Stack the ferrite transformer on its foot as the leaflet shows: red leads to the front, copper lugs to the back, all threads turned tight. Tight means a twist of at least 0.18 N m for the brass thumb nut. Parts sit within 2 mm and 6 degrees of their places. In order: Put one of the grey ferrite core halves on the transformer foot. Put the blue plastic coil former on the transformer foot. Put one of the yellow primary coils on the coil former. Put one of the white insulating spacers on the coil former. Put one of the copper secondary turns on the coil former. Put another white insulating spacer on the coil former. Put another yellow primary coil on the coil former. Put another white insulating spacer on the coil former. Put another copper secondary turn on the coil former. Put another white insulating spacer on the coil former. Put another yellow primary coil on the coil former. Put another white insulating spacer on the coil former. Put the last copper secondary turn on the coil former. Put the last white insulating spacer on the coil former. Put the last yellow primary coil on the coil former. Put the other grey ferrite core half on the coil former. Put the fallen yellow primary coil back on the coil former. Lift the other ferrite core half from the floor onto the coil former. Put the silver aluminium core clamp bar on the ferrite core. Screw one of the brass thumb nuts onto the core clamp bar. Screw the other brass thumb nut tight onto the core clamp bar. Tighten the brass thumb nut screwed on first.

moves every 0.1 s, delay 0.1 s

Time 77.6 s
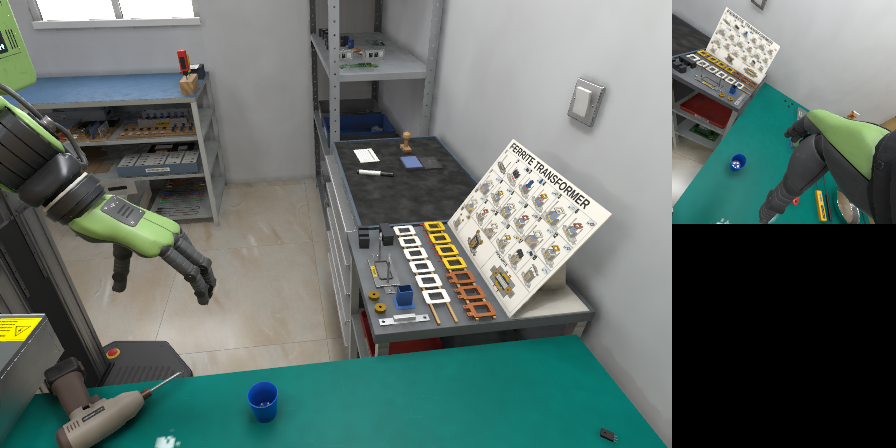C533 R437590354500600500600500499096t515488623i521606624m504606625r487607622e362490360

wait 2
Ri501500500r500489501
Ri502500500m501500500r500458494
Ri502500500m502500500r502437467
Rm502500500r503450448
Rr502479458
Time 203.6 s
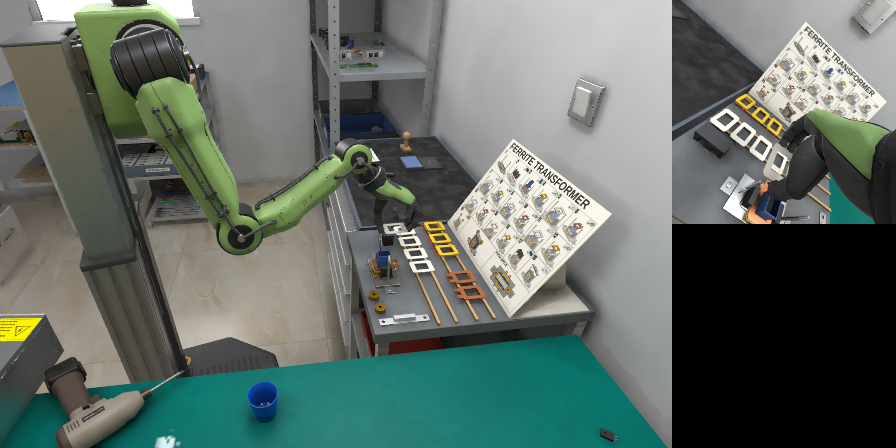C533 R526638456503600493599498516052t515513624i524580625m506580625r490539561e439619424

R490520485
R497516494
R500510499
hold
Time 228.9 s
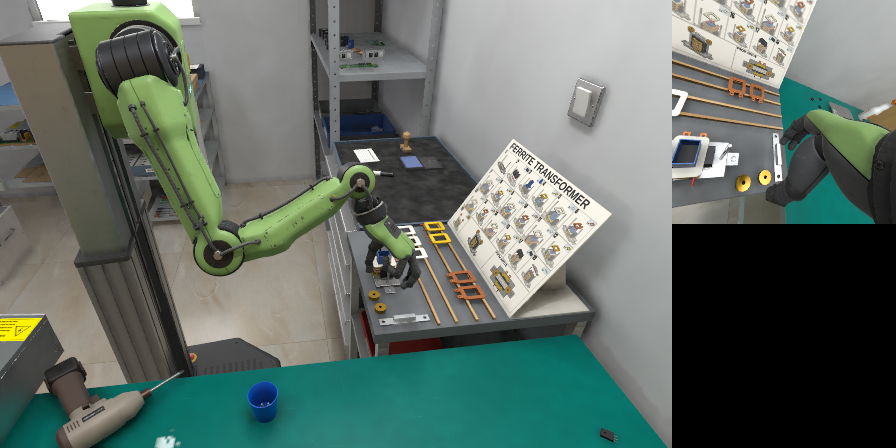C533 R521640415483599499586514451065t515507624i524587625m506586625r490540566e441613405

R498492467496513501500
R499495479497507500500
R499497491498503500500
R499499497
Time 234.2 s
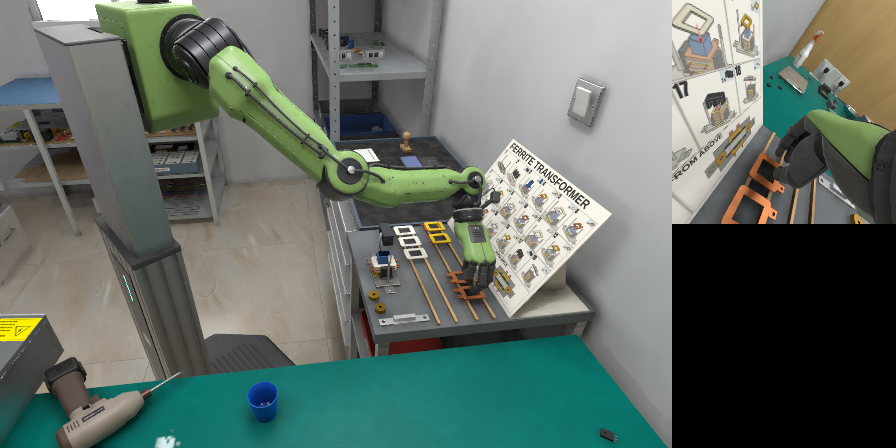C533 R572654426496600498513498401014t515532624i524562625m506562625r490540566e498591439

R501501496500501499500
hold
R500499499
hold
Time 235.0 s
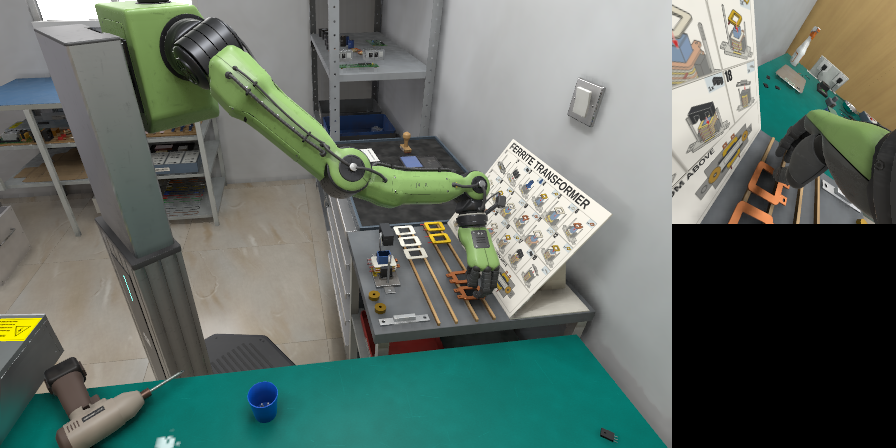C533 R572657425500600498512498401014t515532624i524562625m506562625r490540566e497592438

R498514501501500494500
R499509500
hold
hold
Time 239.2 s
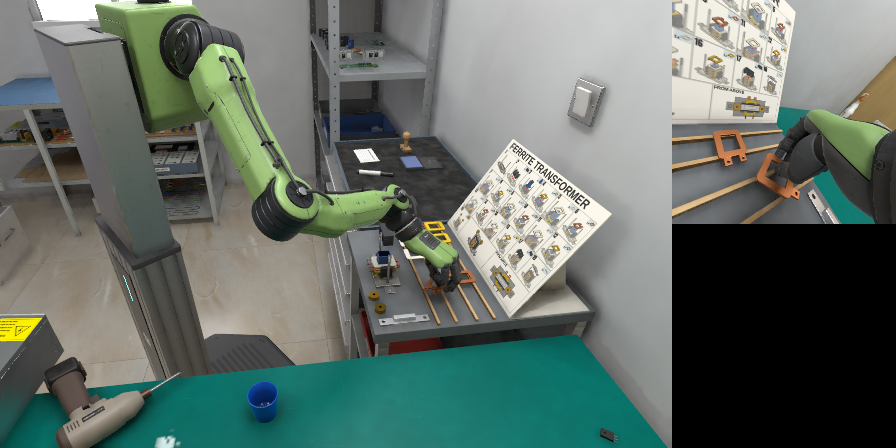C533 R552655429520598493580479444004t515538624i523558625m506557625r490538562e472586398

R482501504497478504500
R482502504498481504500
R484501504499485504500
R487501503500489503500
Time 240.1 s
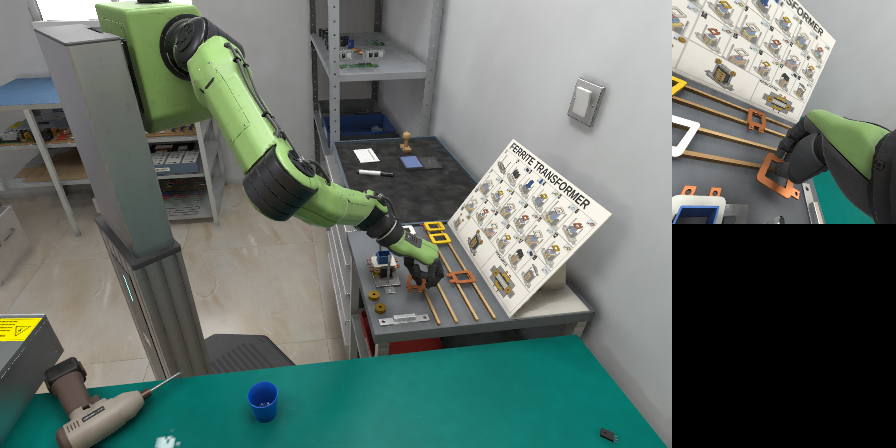C533 R543655431516599496596484475004t515538624i523558625m506557625r490538562e473571390

B500500511
B500500516
B500500513
B506500505
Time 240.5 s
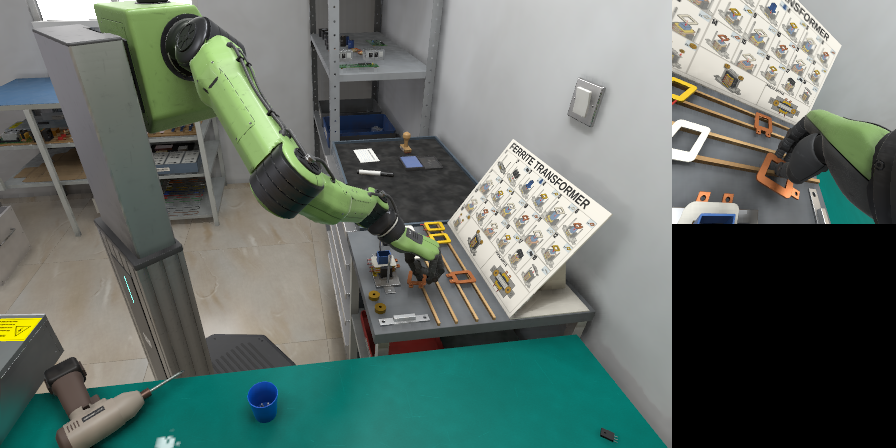C533 R545655436516599496596484479004t515538624i523558625m506557625r490538562e476571392

B520500501
B535500499
B542500499
B540500499
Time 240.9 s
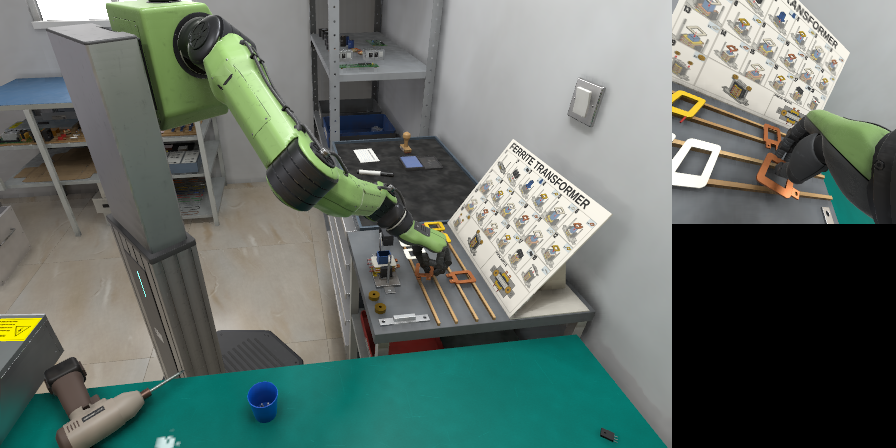C533 R554655445516599496596484479004t515538624i523558625m506557625r490538562e485571402

B528500499
B512500499
hold
hold
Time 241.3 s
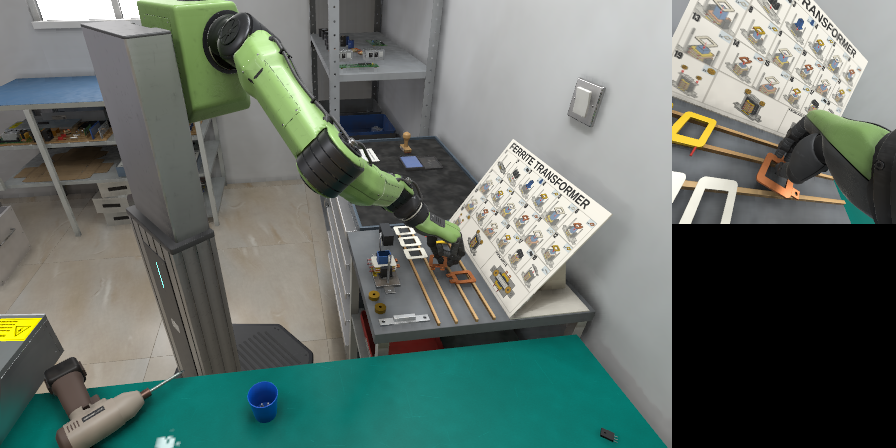C533 R559655450516599496596484478004t515538624i523558625m506557625r490538562e490572406

hold
hold
hold
hold
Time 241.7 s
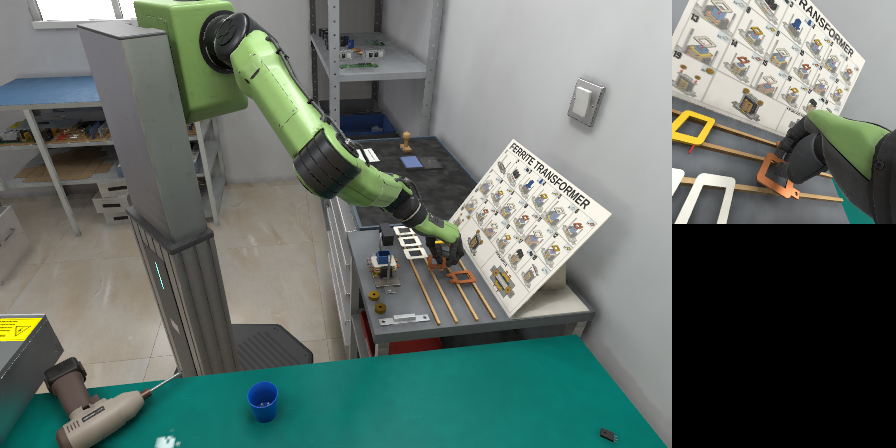C533 R559655451516599496596484479004t515538624i523558625m506557625r490538562e490571406

hold
hold
hold
R498500501500497501500
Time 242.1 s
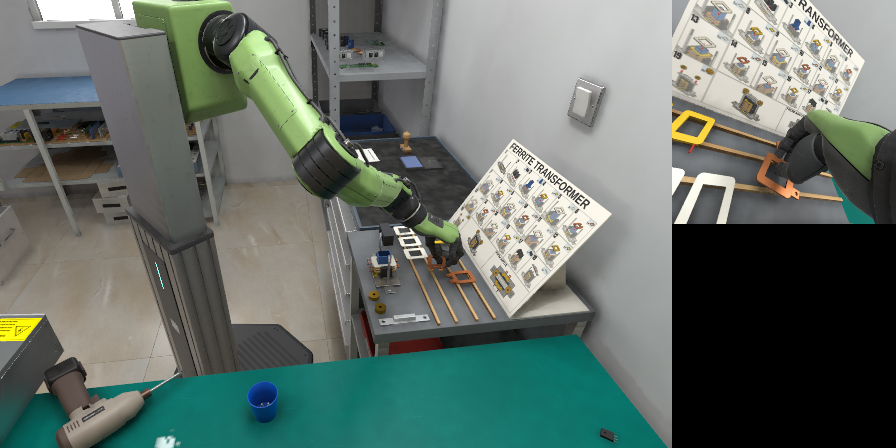C533 R559655450516599496596484479004t515538624i523558625m506557625r490538562e490571406

R494500500500494502500
R492500500500492503500
R493501501500491503500
R493501501501489505500
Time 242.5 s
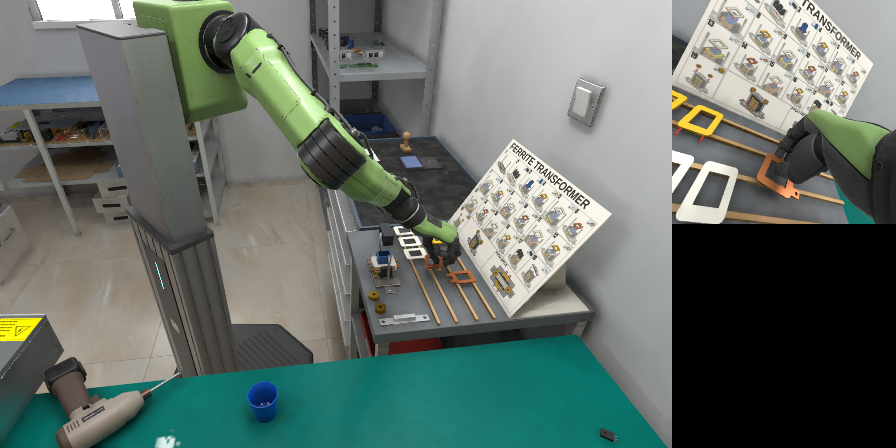C533 R556655451513599498599487490004t515538624i523558625m506557625r490538562e493565405

R492502500501488506500
R492503501500488507500
R492503501500489507500
R494504501501492505500
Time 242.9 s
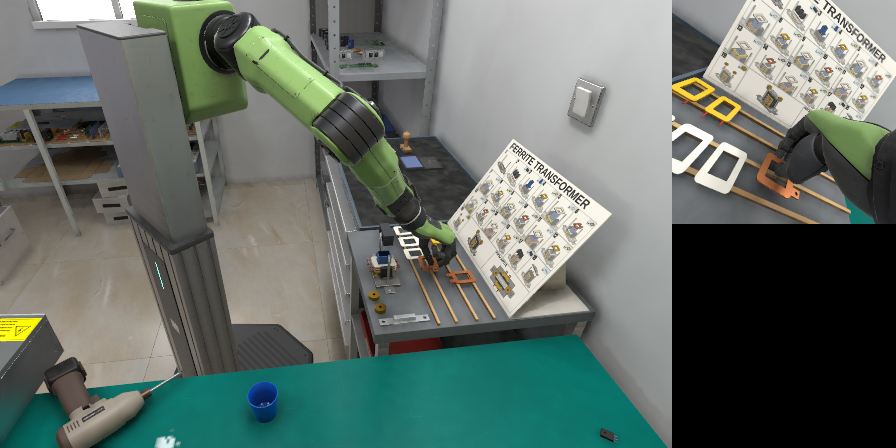C533 R553657451504600500600496507004t515538624i523558625m506557625r490538562e501554407

R497505501501495502500
R498504500
R499501500501499500500
R500500500
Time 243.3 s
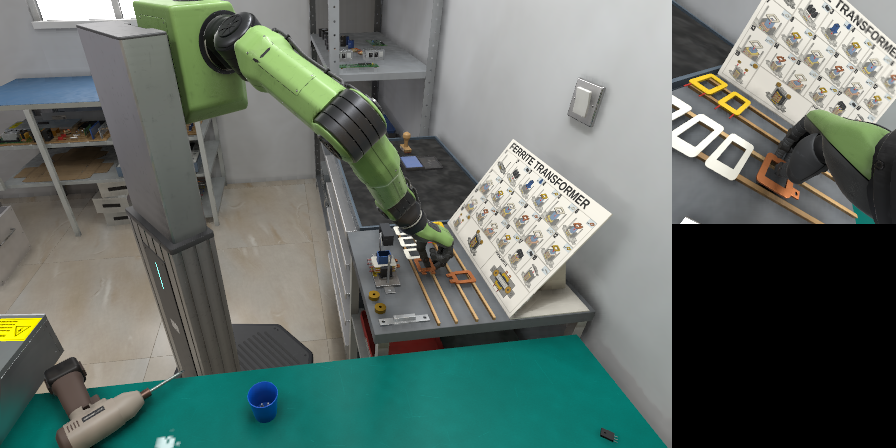C533 R552658451502600502599498512004t515538624i523558625m506557625r490538562e500555406

R500500500500500500500
hold
R500503500502499501500
R500506500504497501500
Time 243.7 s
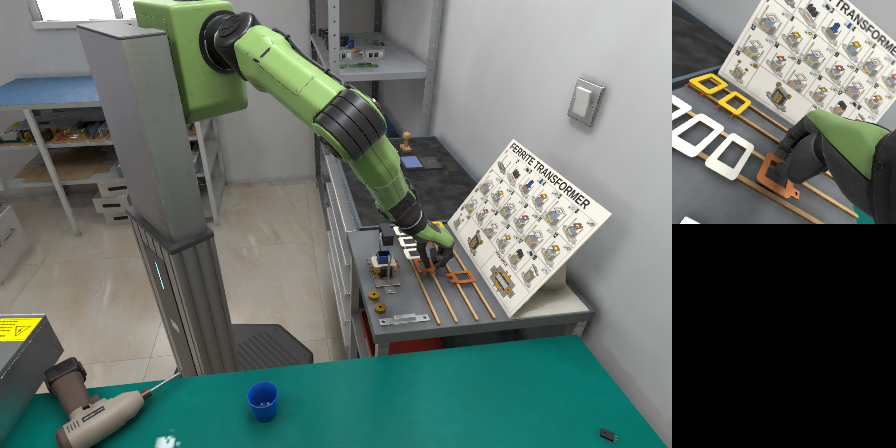C533 R552659451501600503599499513004t515538624i523558625m506557625r490538562e499556406

R500506499
R500504500
R500502501501500499500e494507498
R500502501e492508498
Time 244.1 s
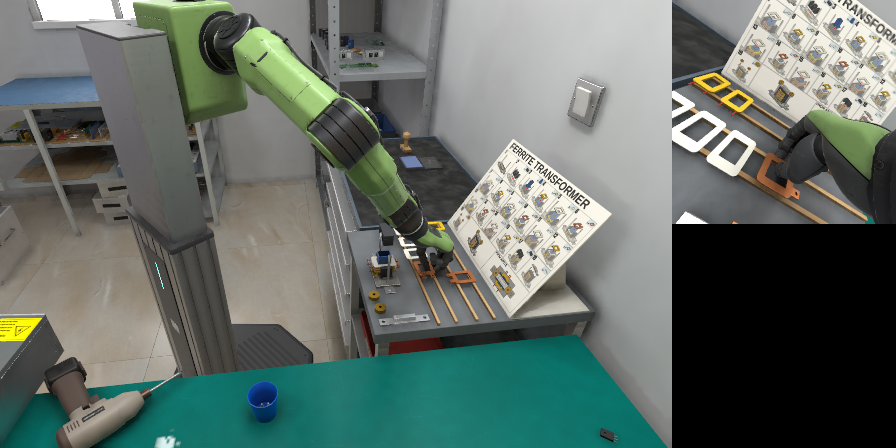C533 R552661451501600506599498515004t515538624i523558625m506557625r490538562e496559405

hold
hold
R500500500
hold
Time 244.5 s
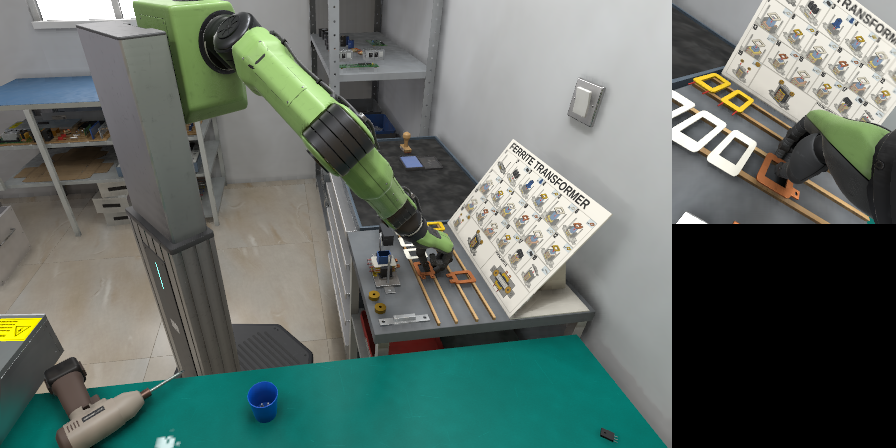C533 R552661451501600506599498515004t515538624i523558625m506557625r490538562e495560405

Rt501511497i499495499m500495498r500499501
Rt500504499i500498499m500498499
Rt500499500i500501500m500501500r500501500
Rt500498500i500502500m500502500r500501499
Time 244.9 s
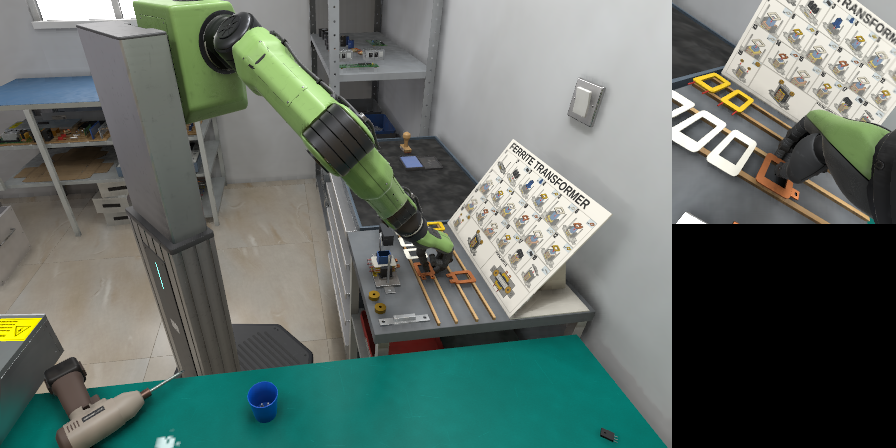C533 R552661451501600506599498515006t514537625i524558625m506558625r490537563e495560405

Rt500497500i500504500m500503500
Rt500496500i500504500m500504500
Rt500494500m500504500r500501502
Ri500502500r500502503
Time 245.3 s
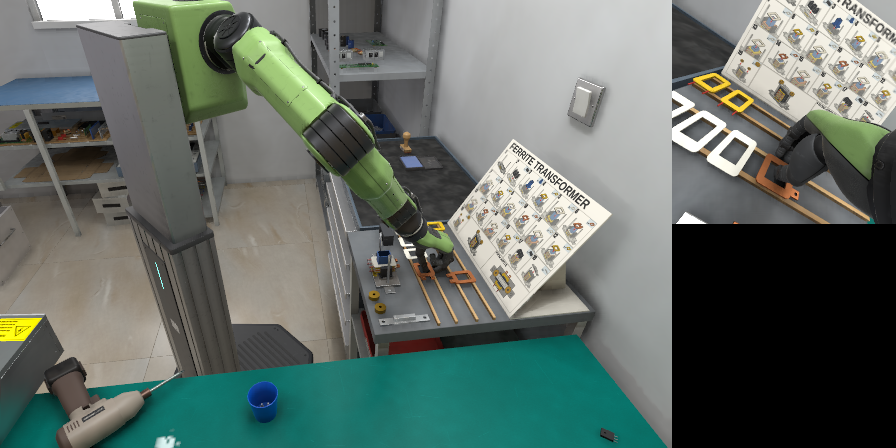C533 R552661451501600506599498515015t514532625i523563626m506563625r490538562e495560405

Rr500502503
Rt501499500r500501502
hold
R500497500499500501500
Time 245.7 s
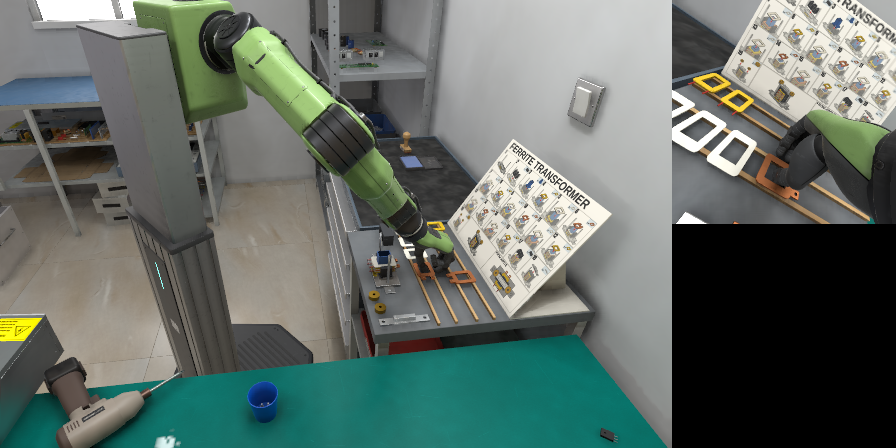C533 R552661451501600506599498515019t515530625i523564625m506564625r490540565e495560405

R500493500499501501500
R500492501498503501500
R500492501498505501500
R499494500499508499500
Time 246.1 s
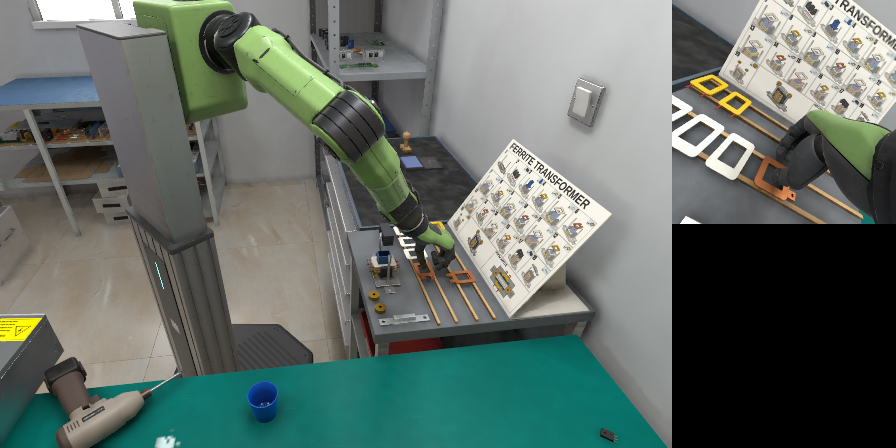C533 R552658451500600504599500510019t515530625i523564625m506564625r490540566e501554407

R499495499501511498500
R498496499501512497500
R498497499501512497500
R498497499501511497500
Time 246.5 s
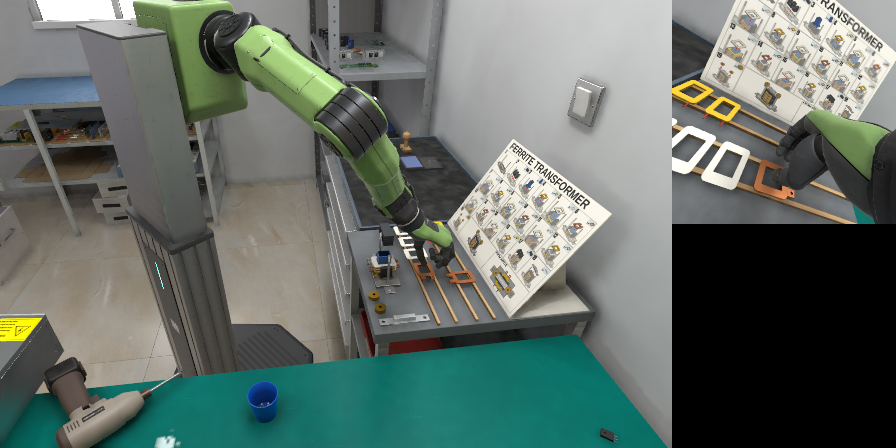C533 R552657451505600505600495493019t515530625i523564625m506564625r490540566e499556406

R498497499501509497500
R498498499501508498500
R498498499500508498500
hold
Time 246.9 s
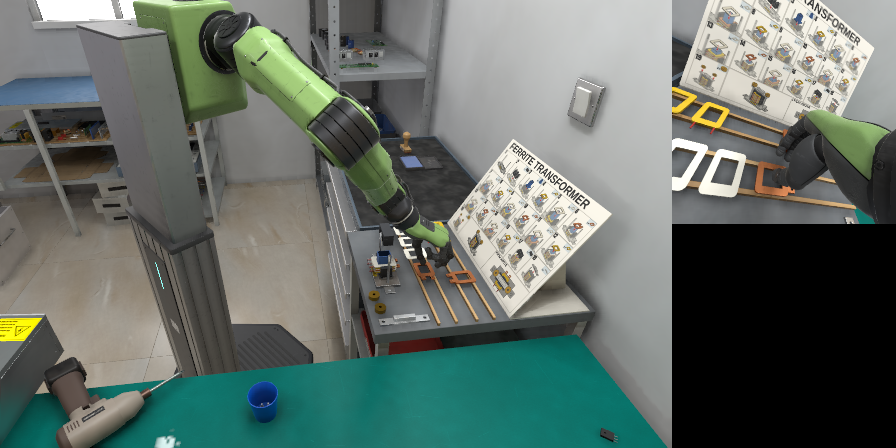C533 R551656450509599506598493482019t515530625i523564625m506564625r490540566e497558405

hold
R500499500500500500500
hold
hold
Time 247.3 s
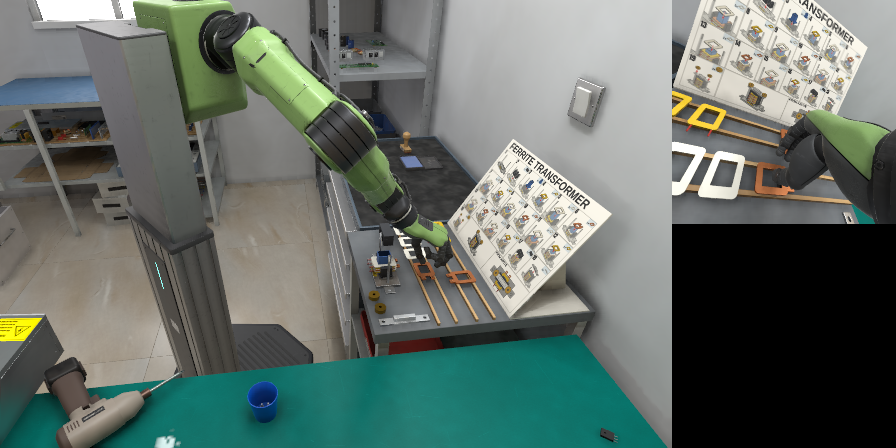C533 R551655450510599505597492479019t515530625i523564625m506564625r490540566e496559405

hold
R500496500e499497500
R500489500e499490500
R500482500e500482500
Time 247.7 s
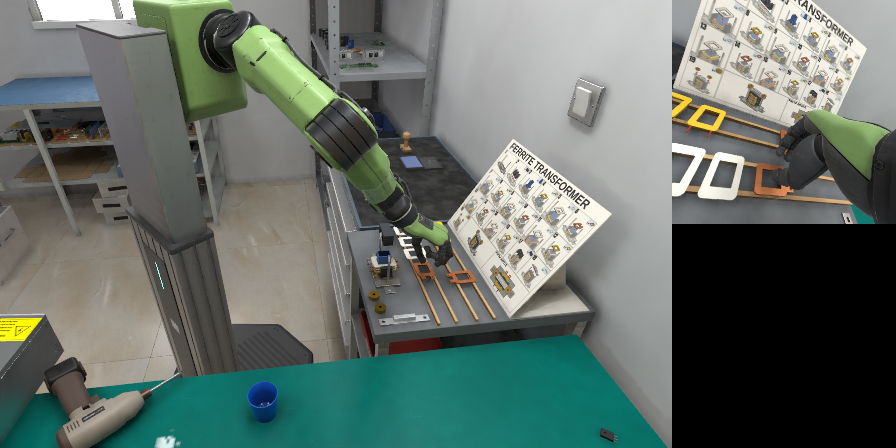C533 R551653450510599505597492479019t515530625i523564625m506564625r490540566e496557405

R499476500e507471502
R499473500e513463505
R500476501e507471503
R500479501e501479500
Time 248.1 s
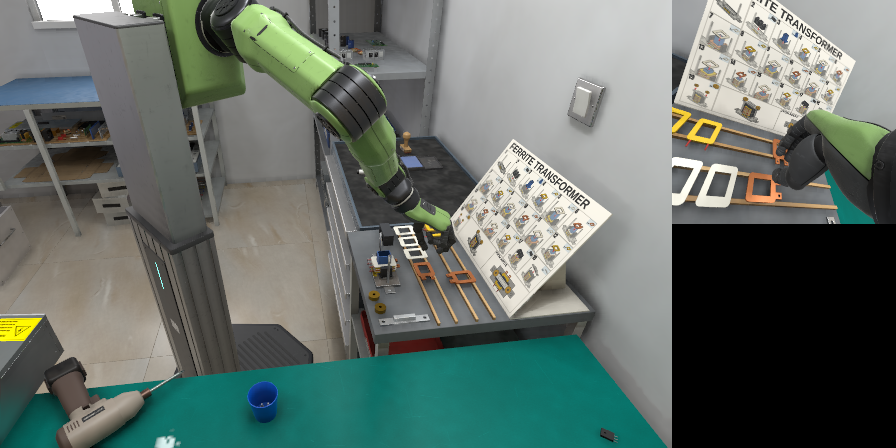C533 R551642451509599505597492479019t515530625i523564625m506564625r490540566e500544406

R499479500e501478501
R499479499e499480500
R500479500e498481499
R500479500e499479500
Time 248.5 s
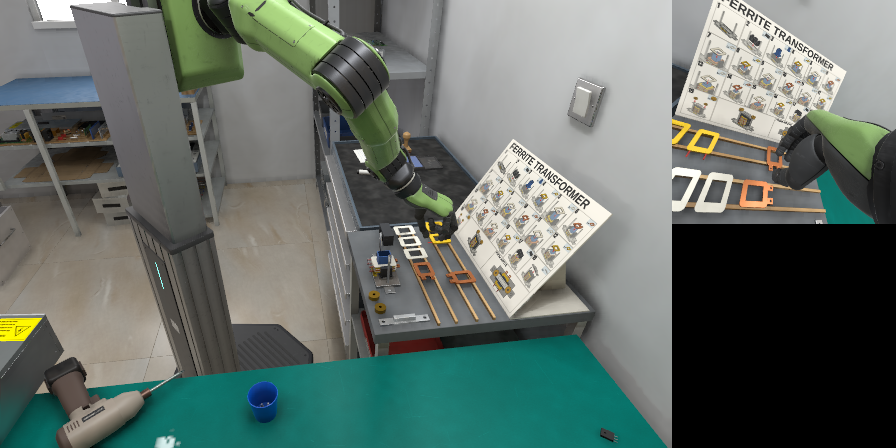C533 R551633450509599505597492479019t515530625i523564625m506564625r490540566e500535406

R500480500e498482499
R500485500e487494495
R500492500e487502495
hold
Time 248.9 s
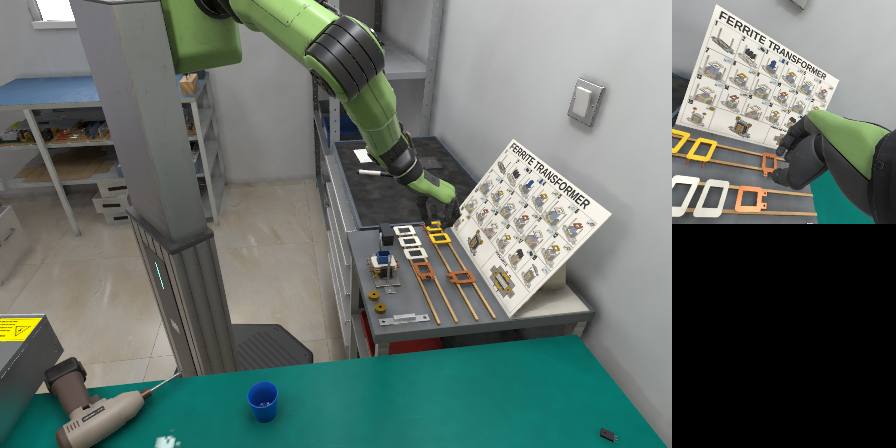C533 R551627450510599505597492479019t515530625i523564625m506564625r490540566e496531405

hold
hold
hold
hold
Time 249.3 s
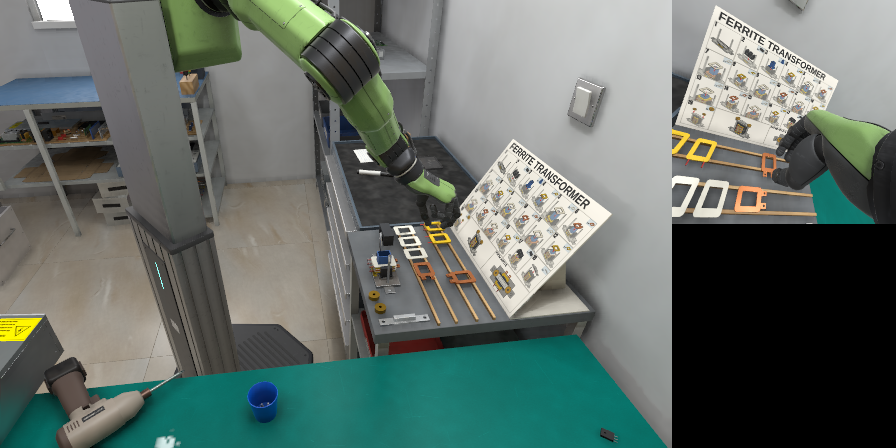C533 R551627450510599505597492479019t515530625i523564625m506564625r490540566e496531405

B500500503
B500500507
B500500509
R500500501
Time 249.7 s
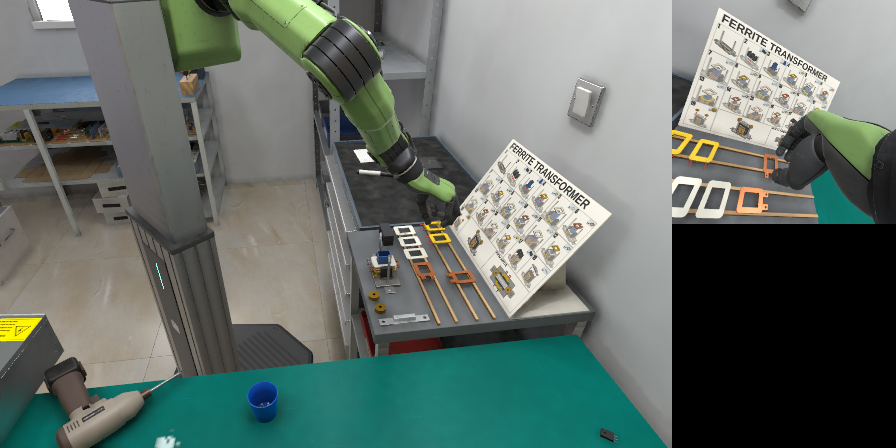C533 R552627452510599505598492481019t515530625i523564625m506564625r490540566e497531406

hold
hold
hold
R500502499500502499500t500494500i500506500m500506500
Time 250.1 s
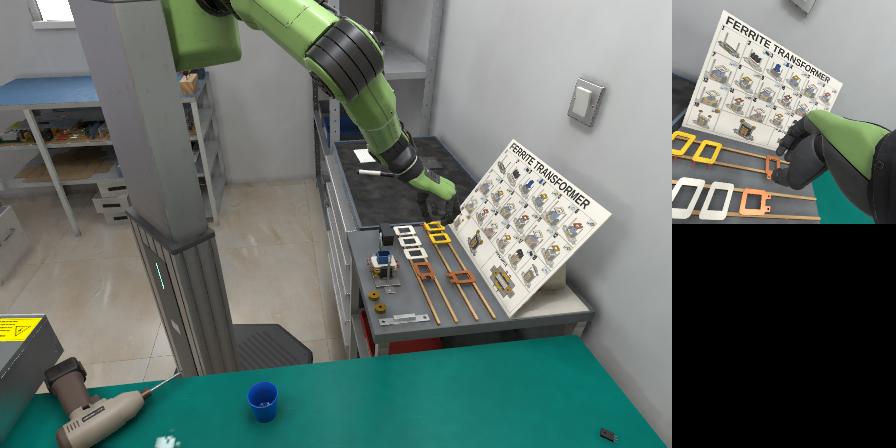C533 R552627453510599505598492481019t515530625i523564625m506564625r490540566e497531407

R499505500500505499500t500485500i500515500m500515500
R499507500501507499500t500478500i500522500m500522500
R499508499501509499500t500481500i500519500m500519500
R498509499501512499500
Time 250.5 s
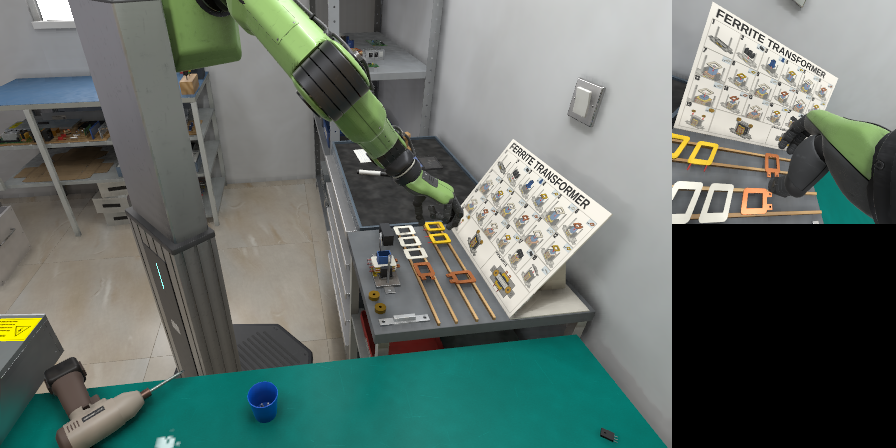C533 R551630452512599505595490471060t515510625i524585626m506585626r490540566e490541406

R498510499502514499500
R499511499502515499500
R499511499503517500500
R498512498504519500500
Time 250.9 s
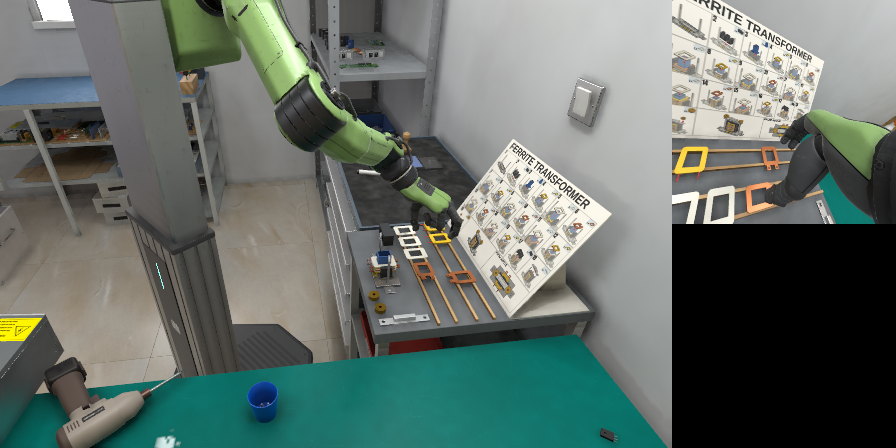C533 R550635452514599506586491450069t515505625i524589626m506589625r490540566e483554409

R498512498504521500500
R498512498504523500500
R498513498504524500500
R498514498503524500500
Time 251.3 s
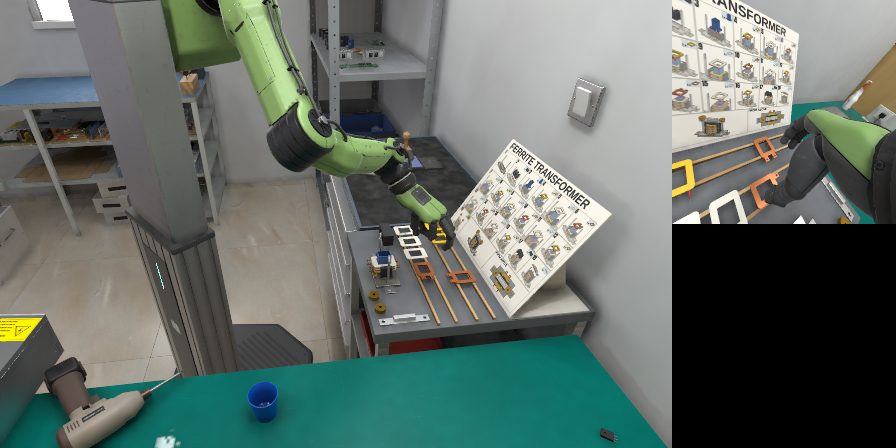C533 R550641451516598507564495424069t515505625i524589626m506589625r490540566e479566417

R498514498503523500500
R498515498502523500500
R498516497501523501500
R498517498500521502500
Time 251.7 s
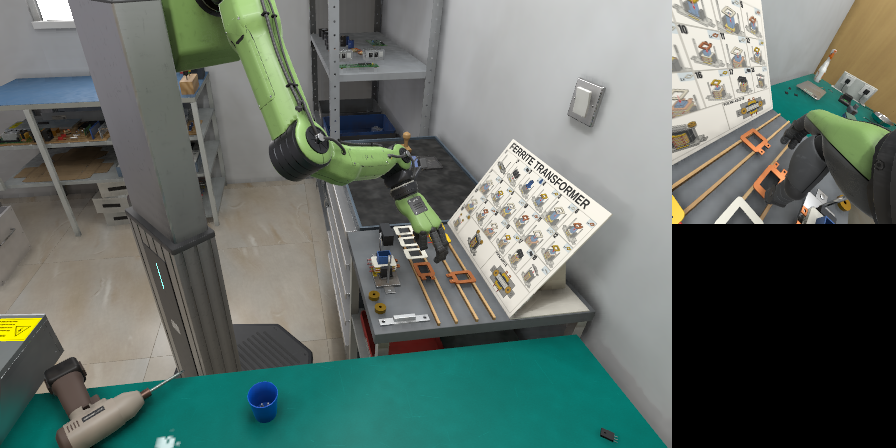C533 R549648450518598504534498406069t515505625i524589626m506589625r490540566e478575427

R498517498500518502500
R498514498499513502500
R498509499499508502500
R499505499500504501500
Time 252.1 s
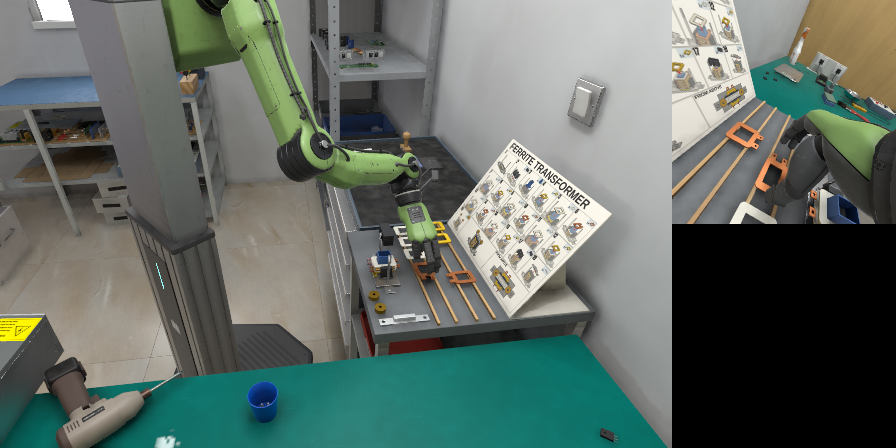C533 R548654449515599500514498401069t515505625i524589626m506589625r490540566e480579436

R500503499
hold
hold
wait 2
R500505500499500503500
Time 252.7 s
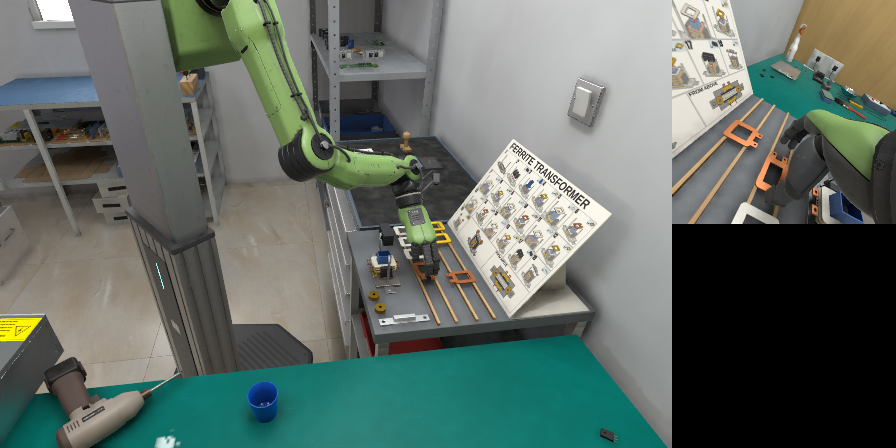C533 R548655449515599500513498401069t515505625i524589626m506589625r490540566e480579436

R500510500499500505500
R500513501500500505500
R500512501500500505500
R501509501499500505500
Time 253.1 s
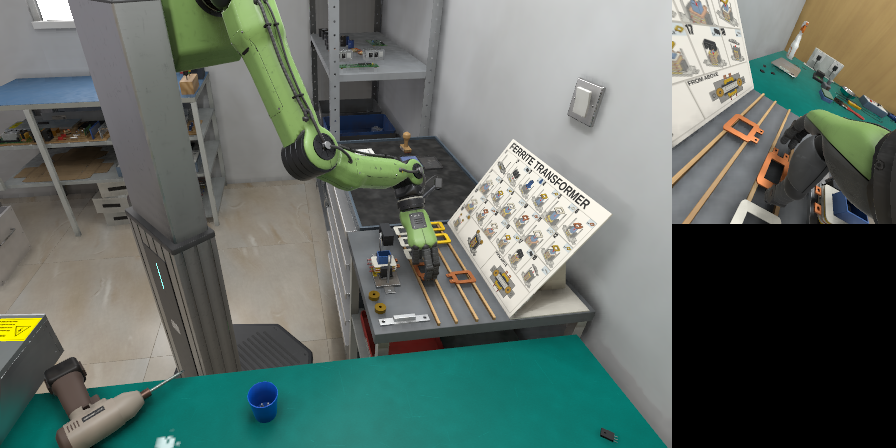C533 R548659449508600499513498401069t515505625i524589626m506589625r490540566e482581441

R500507500499500504500
R500504500
hold
hold
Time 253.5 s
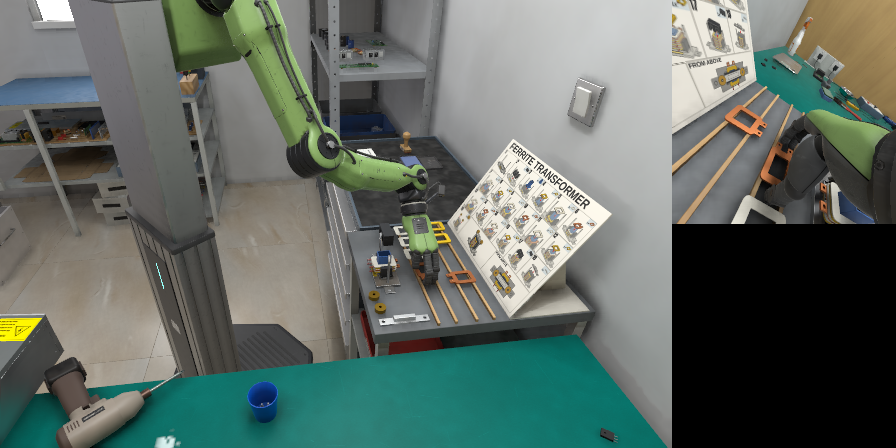C533 R548662449504600499513498401069t515505625i524589626m506589625r490540566e483582444

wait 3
R500500501500500500500
hold
hold
R500500500
hold
Rt500502500i500497500m500496500
Rt500503500i500496500m500495500
Ri500496500m500495500
Rt500503500i500496500m500495500
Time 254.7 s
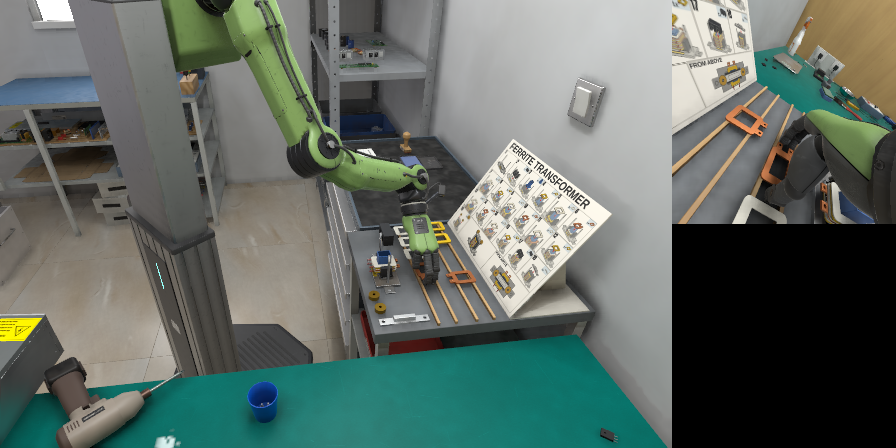C533 R548662449504600499513498401064t515507625i523586626m506585625r490540566e483582444

Rt500503500i500496500m500495500
Rt500498500i500496500m501500500
Rt500501500i500500499m500499500
Rt500507500i500499500m500497499r500501499
Rt500513500i500497500m500494499r500500497
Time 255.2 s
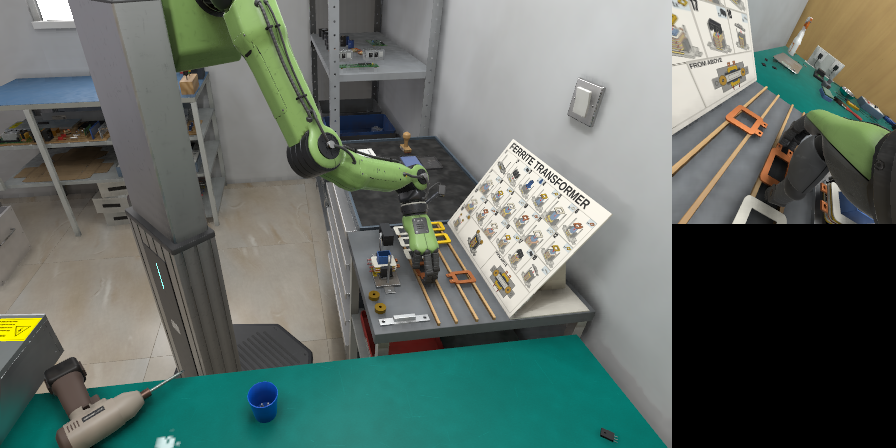C533 R548662449504600499513498401062t515506625i524583625m506583626r490540565e483582444

Ri500496500
Rt500512499i500494500m500493499r500500497
Rr500500497
hold
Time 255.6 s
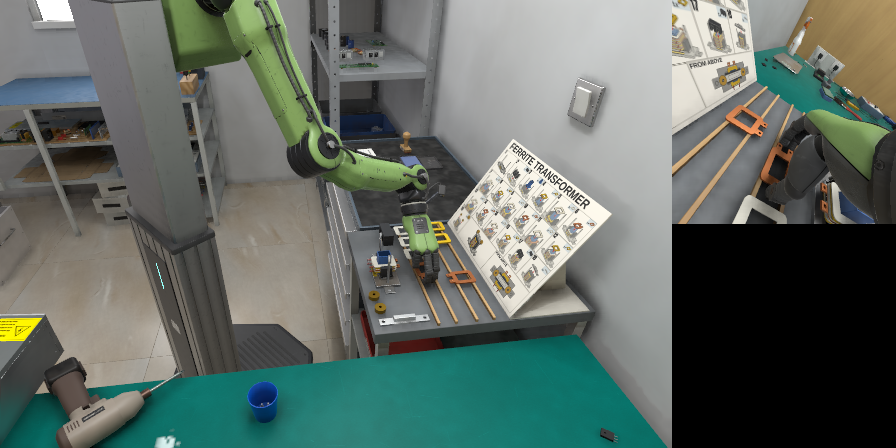C533 R548662449504600499513498401060t515508625i524583626m506583625r490540561e483582444

Rr500500497
hold
Rt501511500r500499501
hold
hold
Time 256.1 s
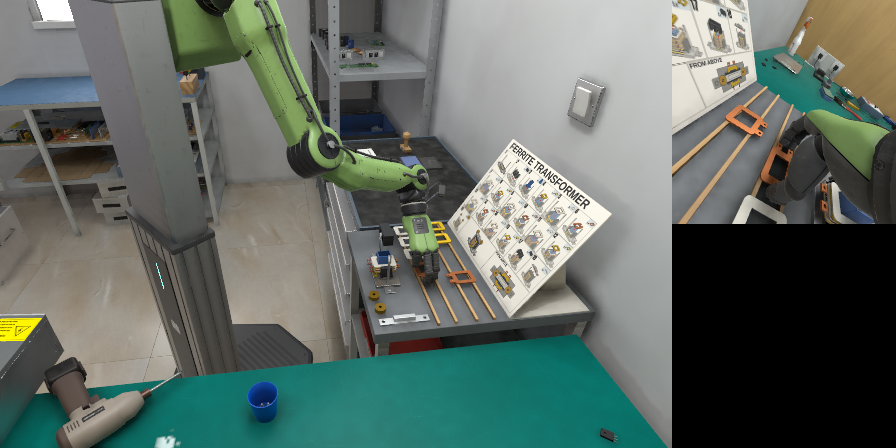C533 R548662449504600499513498401060t515508624i524582626m506582625r490539560e483582444

Rr500499501
hold
Rr500499501
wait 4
R500493501499499499500
R499486502499497499500
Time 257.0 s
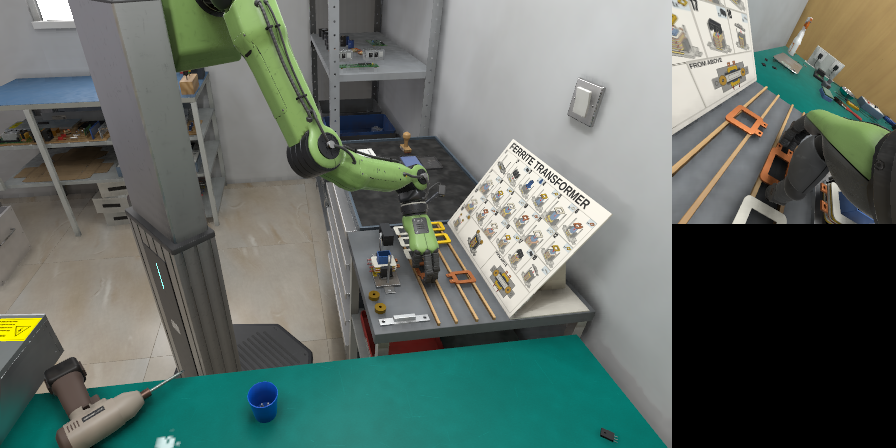C533 R548661449504600498514498401060t515508625i524582626m506582625r490538562e483581443

R497482503499492499500
R495481505500487499500
R494480507501484500500
R493481508500484500500
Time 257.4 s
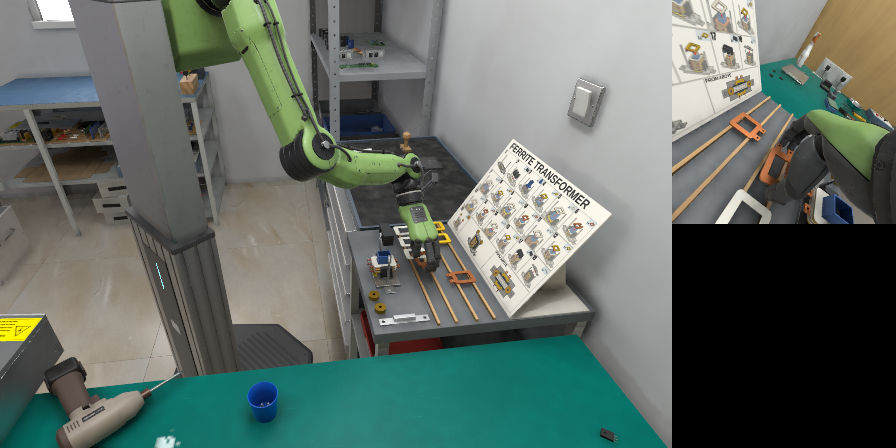C533 R546652451505600499530497405060t515508625i524582626m506582625r490538562e480579435

R494484507500487500500
R496487506500490500500
R498493504
R499498502500498500500
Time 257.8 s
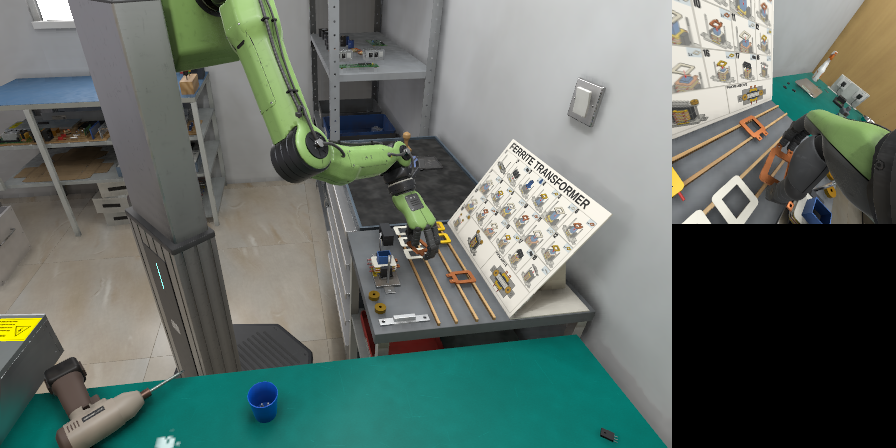C533 R544647454506600500544497410060t515508625i524582626m506582625r490538562e478576429

hold
hold
hold
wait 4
B500500495
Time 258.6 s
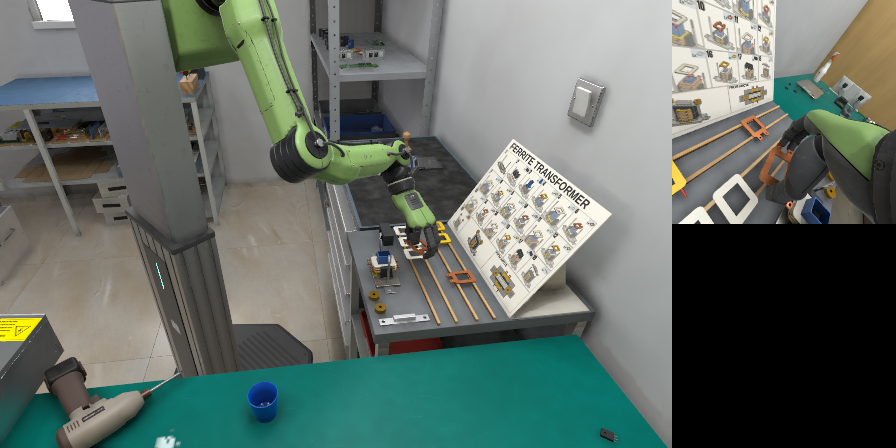C533 R544647454506600500545497411060t515508625i524582626m506582625r490538562e478576429

B500500481
R499500500 B500500463
R498500499 B500500451
R498500498 B500500449
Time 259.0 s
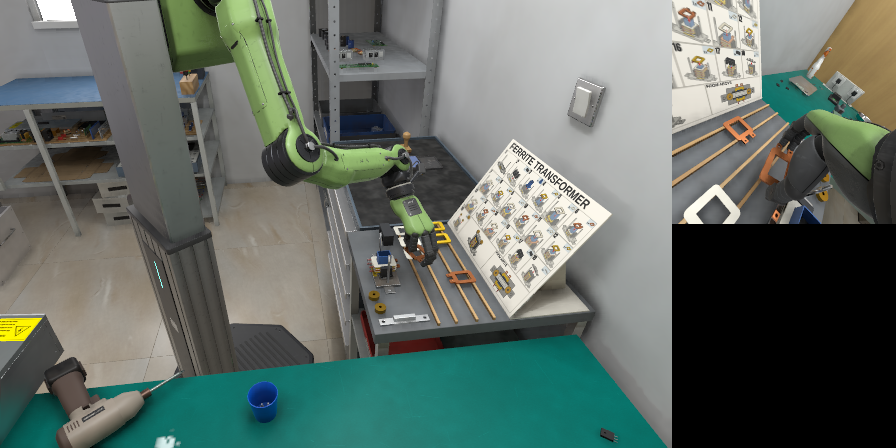C533 R540647441505600499536497407060t515508625i524582626m506582625r490538562e471576423

B500500458
B500500476
R501499502
R502499503
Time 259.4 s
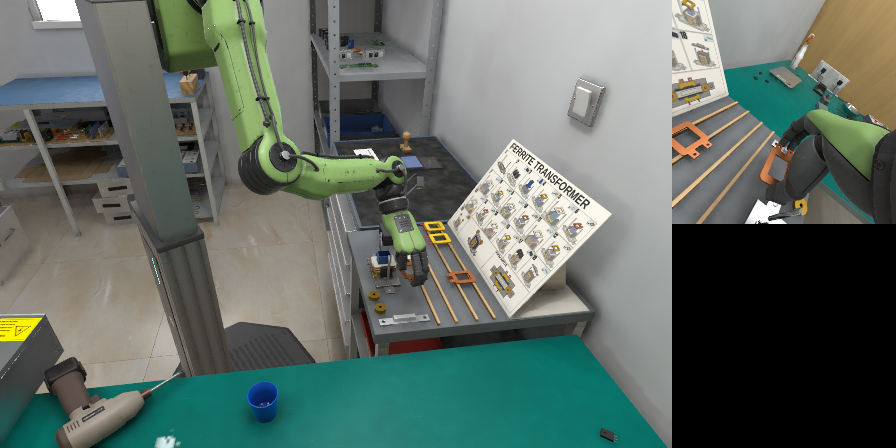C533 R535647430506600499528498404060t515508625i524582626m506582625r490538562e465576417

R501500502
hold
hold
R500499500
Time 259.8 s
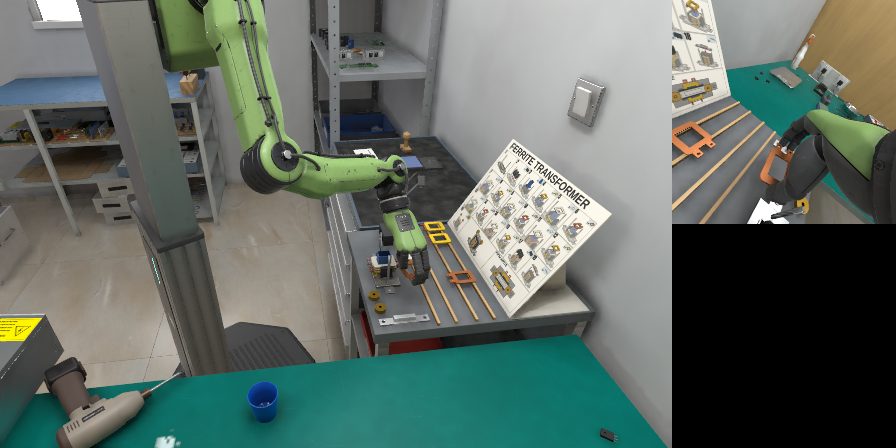C533 R536647431505600499529498404060t515508625i524582626m506582625r490538562e466576418

R500495501499497500500
R500490501499493500500
R498487502499489500500
R497487504500486500500
